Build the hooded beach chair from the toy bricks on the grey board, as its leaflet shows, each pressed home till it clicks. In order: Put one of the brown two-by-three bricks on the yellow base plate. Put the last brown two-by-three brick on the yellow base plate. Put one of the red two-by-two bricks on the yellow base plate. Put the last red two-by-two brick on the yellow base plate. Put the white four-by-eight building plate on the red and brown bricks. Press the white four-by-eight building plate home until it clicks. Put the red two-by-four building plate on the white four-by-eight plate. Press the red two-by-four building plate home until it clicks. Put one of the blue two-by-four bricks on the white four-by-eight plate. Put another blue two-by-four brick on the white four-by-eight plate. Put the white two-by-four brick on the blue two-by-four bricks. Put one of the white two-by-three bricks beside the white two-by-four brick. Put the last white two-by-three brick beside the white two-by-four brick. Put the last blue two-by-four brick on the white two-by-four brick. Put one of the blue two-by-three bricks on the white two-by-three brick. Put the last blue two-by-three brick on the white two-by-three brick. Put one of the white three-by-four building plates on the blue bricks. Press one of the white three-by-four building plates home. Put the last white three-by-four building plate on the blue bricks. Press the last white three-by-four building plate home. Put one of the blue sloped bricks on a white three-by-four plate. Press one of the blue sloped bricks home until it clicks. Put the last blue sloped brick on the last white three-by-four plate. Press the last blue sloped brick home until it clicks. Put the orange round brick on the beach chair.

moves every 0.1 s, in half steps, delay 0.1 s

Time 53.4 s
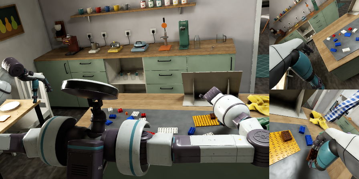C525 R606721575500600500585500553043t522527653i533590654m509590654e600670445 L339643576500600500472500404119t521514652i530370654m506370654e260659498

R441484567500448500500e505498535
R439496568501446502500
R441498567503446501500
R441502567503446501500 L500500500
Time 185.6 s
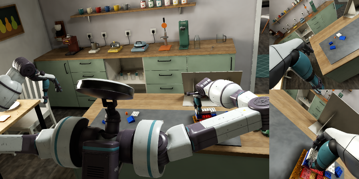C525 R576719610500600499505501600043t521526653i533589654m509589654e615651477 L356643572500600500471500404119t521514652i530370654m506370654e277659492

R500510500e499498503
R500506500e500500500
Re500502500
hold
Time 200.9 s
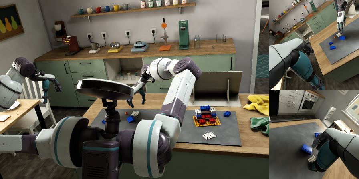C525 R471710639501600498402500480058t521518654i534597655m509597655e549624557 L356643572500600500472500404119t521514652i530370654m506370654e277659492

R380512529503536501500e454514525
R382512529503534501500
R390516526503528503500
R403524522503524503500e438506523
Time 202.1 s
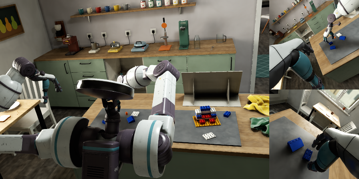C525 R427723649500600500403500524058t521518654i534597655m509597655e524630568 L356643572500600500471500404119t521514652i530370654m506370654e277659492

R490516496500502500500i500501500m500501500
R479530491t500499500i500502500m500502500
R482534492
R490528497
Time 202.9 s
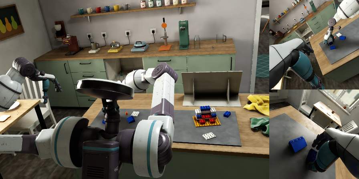C525 R424733648500600500403500525061t521518654i534599655m509599655e522634570 L356643572500600500471500404119t521514652i530370654m506370654e277659492

R500506500t500506500i500495500m500495500
Rt500509500i500491500m500491500
Rt500511500i500490500m500490500
Rt500500499i500499500m500499500
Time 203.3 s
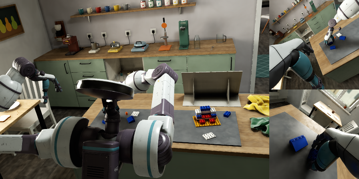C525 R424734648500600500403500525047t521524654i534592655m509592655e522634570 L356643572500600500471500404119t521514652i530370654m506370654e277659492

Rt500504499i500499499m500499499
Rt501510498i499496499m500497498
Rt501514498i499493499m499494498
R500498500t501512498
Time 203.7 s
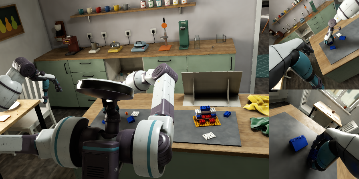C525 R424734648500600500403500525044t522527653i533591654m509591654e522634570 L356643572500600500471500404119t521514652i530370654m506370654e277659492

R500484500t501513498i500492499m500493499
R502468499
R510452498500498500500
R524440495500492500500
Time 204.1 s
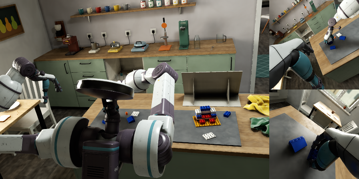C525 R424729648500600500403500525043t521527653i534590655m509590654e523631569 L356643572500600500471500404119t521514652i530370654m506370654e277659492

R551436488500486500500
R581444482500480500500
R605458477500476500500
R619472475498472501500
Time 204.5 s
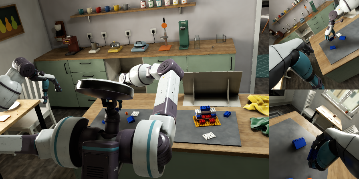C525 R437716645500600501401500513043t521527653i534590655m510590654e537627564 L356643572500600500471500404119t521514652i530370654m506370654e277659492

R622482472497468499500
R623488473497466499500
R623490473497466499500
R623490473497464499500
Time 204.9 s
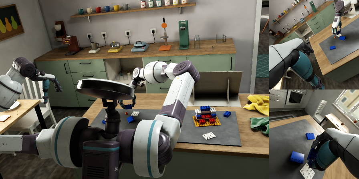C525 R464712639500600502401500489043t521527653i534590655m510590654e556632557 L356643572500600500471500404119t521514652i530370654m506370654e277659492

R624488471497462497500
R624488471497462497500e542510476
R622488472497460497500e536506477
R622488472497460497500e532506478
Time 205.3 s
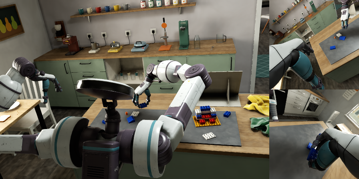C525 R490709633499600502408500462043t521527653i534590655m510590654e567635550 L356643572500600500471500404119t521514652i530370654m506370654e277659492

R623490473497460497500
R623490473497460497500
R622490472497460497500
R624488471498458496500e524500479
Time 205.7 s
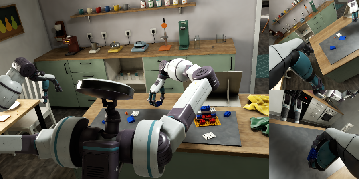C525 R514707628499600501421500439043t521527653i534590655m510590654e573637546 L356643572500600500471500404119t521514652i530370654m506370654e277659492

R624488471498458496500e520492479
R622486472498460496500
R622488472498462494500
R623488473498464496500
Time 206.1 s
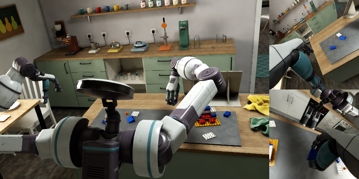C525 R541704621498600501443500418043t521527653i534590655m510590654e579637540 L356643571500600500471500404119t521514652i530370654m506370654e277659492

R623488473498464496500e521498478
R622488472498464496500e514476475
R622488472498466496500e502452478
R621488472498468496500e496448480
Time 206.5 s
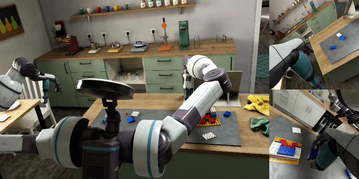C525 R567701616498600501467500405043t521527653i534590655m510590654e584635534 L357643572500600500471500404119t521514652i530370654m506370654e277659492

R612494474498472494500e499462481
R602508475500478496500e507480484
R584524483500482496500
R559536487498486496500
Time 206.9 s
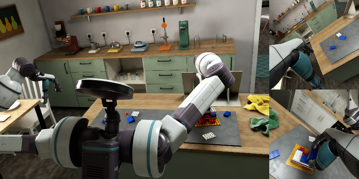C525 R592700610499600501487500401043t521527653i534590655m510590654e585627530 L356643571500600500472500404119t521514652i530370654m506370654e277658492

R532540493498490496500
R513532499
R501516502501498497500
R497506499
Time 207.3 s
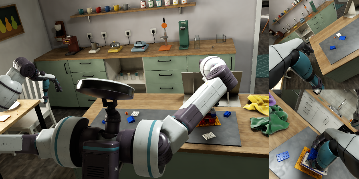C525 R600708609500600500495500400043t521527653i534590655m510590654e587631529 L356643572500600500471500404119t521514652i530370654m506370654e277659492

R499500498
hold
hold
R500504500498500501500
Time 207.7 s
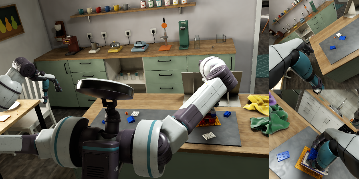C525 R600708608500600500495500400043t521527653i534590655m510590654e587631529 L356643571500600500471500404119t521514652i530370654m506370654e277658492

R500506500496502502500
R501512502
R501518502
R500520500
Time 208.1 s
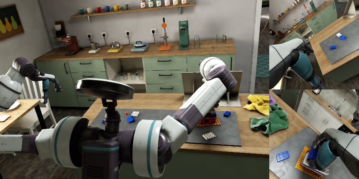C525 R600709608500600499494499400043t521527653i534590655m510590654e587632530 L356643572500600500471500404119t521514652i530370654m506370654e277658492

R499518498
R497514499
R496514502
R498512501
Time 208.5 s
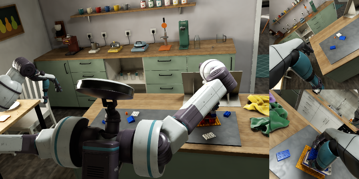C525 R600713608500600499494499400043t521527653i534590655m510590654e587634530 L356643572500600500471500404119t521514652i530370654m506370654e277659492

R500510500
R500508500
R500508500
hold
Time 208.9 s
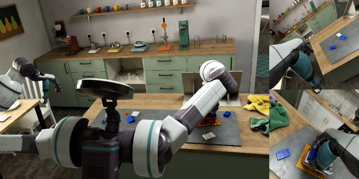C525 R600715608500600499494499400043t521527653i534590655m510590654e587635531 L356643572500600500471500404119t521514652i530370654m506370654e277658492

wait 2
R500502500
R500498500
R498496501
hold
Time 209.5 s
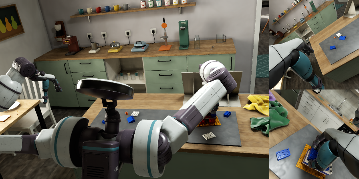C525 R600715608500600499494499400043t522527653i534590655m510590654e587635530 L356643572500600500471500404119t521514652i530370654m506370654e277659492

hold
R500502500
R501508502
R501510502
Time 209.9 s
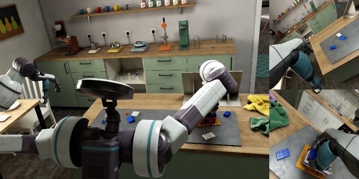C525 R599715608500600499494499400043t522527653i534590655m510590654e587635531 L356643571500600500471500404119t521514652i530370654m506370654e277658492

R500506500
R500506500
Re498498501
hold
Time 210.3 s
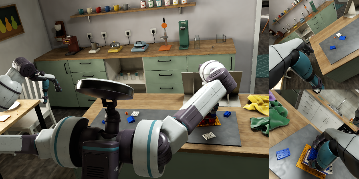C525 R599715608500600499494499400043t521527653i534589655m510590654e587635531 L356643571500600500471500404119t521514652i530370654m506370654e277659492

hold
R500512500t502517497i499491498m499492498
R500518500t503527493i498486497m499487496
R500524500t504532491i498484496m499485495
R501528502t504533490i498484496m499485495
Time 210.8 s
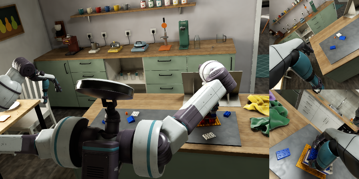C525 R599716608500600499494499400042t521527653i534589654m509589654e587635531 L356643571500600500471500404119t521514652i530370654m506370654e277659492

Rt504533491
Rt503533491m499485496
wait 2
R500516500
R500510500
